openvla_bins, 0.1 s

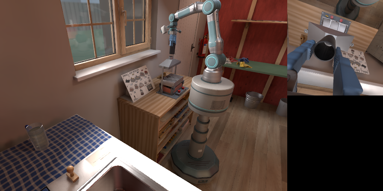R 287 -524 1592, -2 88 48, -59 37 -71, 56. Base. Camera 822, 1 -88 -48

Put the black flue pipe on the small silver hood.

128 132 131 128 128 128 130 128 128 128
